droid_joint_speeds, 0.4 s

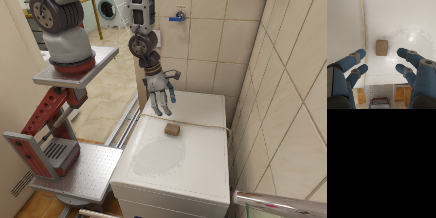R joints 11 39 143 -8 -18 89, 571 -64 939, 29 -1 -96, -3 -100 0, 61, tips 18 -38 146, 18 39 147, -18 38 146, -18 -38 147. Torso joints 569. Camera 692 -636 1397, -18 76 -63, 98 21 -2

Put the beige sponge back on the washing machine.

[0.00, -0.03, 0.01, -0.01, 0.02, 0.01, 0.52, 0.000, 0.000, 0.000, 0.000, 0.000, 0.000, 0.000, 0.000, 0.000, 0.000, 0.000, 0.000, 0.000]
